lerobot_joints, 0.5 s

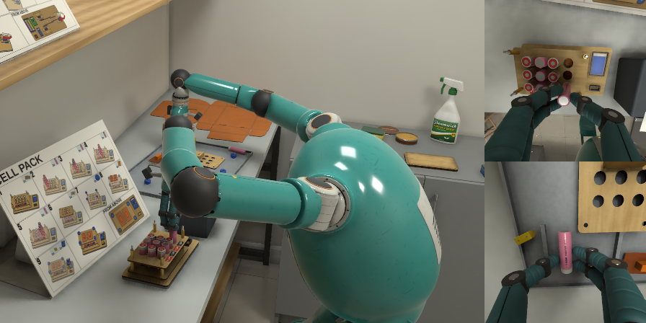R joints 90 72 -45 57 80 -99 -78, 610 -473 23, 2 0 -100, 12 99 0, 20, tips 0 -18 145, 12 19 146, -12 19 147. L joints 129 79 -81 123 -71 94 -23, 413 207 111, 1 9 -100, -8 -99 -9, 9, tips 0 15 146, 12 -11 147, -12 -11 147. Torso joints 382. Base. Camera 28 1426 858, 16 -90 -41, -98 -21 6
{"right_j1.pos": 90.1, "right_j2.pos": 71.5, "right_j3.pos": -45.0, "right_j4.pos": 57.1, "right_j5.pos": 79.9, "right_j6.pos": -99.2, "right_j7.pos": -78.3, "right_grip.pos": 16, "right_thumb_x.pos": 0.0, "right_thumb_y.pos": -18.0, "right_thumb_z.pos": 144.9, "right_index_x.pos": 11.5, "right_index_y.pos": 18.9, "right_index_z.pos": 146.4, "right_middle_x.pos": -11.5, "right_middle_y.pos": 18.9, "right_middle_z.pos": 146.9, "left_j1.pos": 128.6, "left_j2.pos": 79.5, "left_j3.pos": -80.8, "left_j4.pos": 123.4, "left_j5.pos": -70.5, "left_j6.pos": 93.9, "left_j7.pos": -22.9, "left_grip.pos": 7, "left_thumb_x.pos": 0.0, "left_thumb_y.pos": 14.6, "left_thumb_z.pos": 145.6, "left_index_x.pos": 11.5, "left_index_y.pos": -10.8, "left_index_z.pos": 147.2, "left_middle_x.pos": -11.5, "left_middle_y.pos": -11.4, "left_middle_z.pos": 146.5, "t1.pos": 382.2, "forward.pos": 0.0, "left.pos": 0.0, "turn_left.pos": 0.0}

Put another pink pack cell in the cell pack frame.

{"right_j1.pos": 90.2, "right_j2.pos": 71.3, "right_j3.pos": -44.9, "right_j4.pos": 56.5, "right_j5.pos": 80.1, "right_j6.pos": -99.4, "right_j7.pos": -79.1, "right_grip.pos": 0, "right_thumb_x.pos": 0.0, "right_thumb_y.pos": -8.7, "right_thumb_z.pos": 143.1, "right_index_x.pos": 11.5, "right_index_y.pos": 11.1, "right_index_z.pos": 144.9, "right_middle_x.pos": -11.5, "right_middle_y.pos": 9.9, "right_middle_z.pos": 145.2, "left_j1.pos": 125.7, "left_j2.pos": 79.2, "left_j3.pos": -81.7, "left_j4.pos": 125.0, "left_j5.pos": -73.6, "left_j6.pos": 91.5, "left_j7.pos": -22.0, "left_grip.pos": 0, "left_thumb_x.pos": 0.0, "left_thumb_y.pos": 7.2, "left_thumb_z.pos": 143.0, "left_index_x.pos": 11.5, "left_index_y.pos": -4.7, "left_index_z.pos": 145.0, "left_middle_x.pos": -11.5, "left_middle_y.pos": -6.4, "left_middle_z.pos": 144.5, "t1.pos": 382.1, "forward.pos": 0.1, "left.pos": 0.2, "turn_left.pos": 0.0}
